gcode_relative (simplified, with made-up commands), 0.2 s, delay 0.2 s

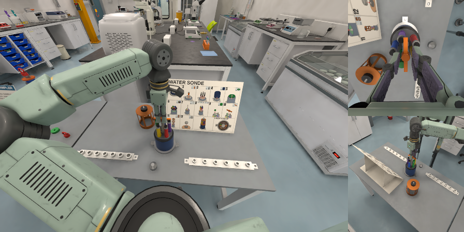R 589 -54 225, -1 2 -100, -95 31 2, 24. Base. Camera 235 -20 581, 69 -17 -71, -24 -97 0

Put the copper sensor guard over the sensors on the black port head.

G91 G1 X6.9 Y3.0 Z16.6 A0.0 B0.1 C2.0 S23.9
